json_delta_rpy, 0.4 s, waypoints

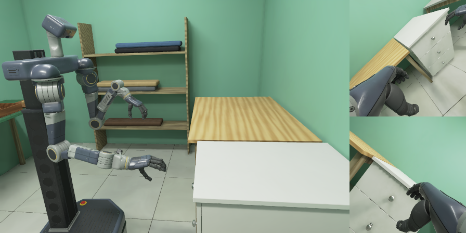R 547 -280 174, 60 9 -79, 78 11 61, 73, tips 15 3 124, 21 90 125, 4 91 125, -12 91 122, -27 93 108. L 382 175 302, 5 -1 -100, -97 25 -5, 73, tips 15 -3 124, 21 -90 126, 4 -91 125, -13 -91 122, -28 -91 108. Base. Camera 687 -1230 747, -4 95 -30, 100 3 -4

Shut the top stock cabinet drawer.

{"right": {"position": {"x": -50.0, "y": 3.1, "z": 32.6}, "rotation": {"roll": -0.7, "pitch": 4.3, "yaw": -0.6}, "thumb": {"thumb_x": 0.1, "thumb_y": 0.1, "thumb_z": 0.0}, "index": {"index_x": -0.1, "index_y": -0.6, "index_z": -0.1}, "middle": {"middle_x": 0.4, "middle_y": 0.4, "middle_z": 0.2}, "little": {"little_x": 0.1, "little_y": 0.1, "little_z": 0.0}}, "left": {"position": {"x": 0.2, "y": -0.1, "z": -0.1}, "thumb": {"thumb_x": 0.1, "thumb_y": -0.1, "thumb_z": 0.0}, "index": {"index_x": -0.1, "index_y": -0.5, "index_z": -0.1}, "middle": {"middle_x": 0.0, "middle_y": -0.2, "middle_z": 0.0}, "ring": {"ring_x": 0.0, "ring_y": -0.2, "ring_z": 0.0}, "little": {"little_x": -0.4, "little_y": -1.7, "little_z": -0.2}}, "base": {"forward": 0.1, "left": -0.3, "turn_left": 0.0}}
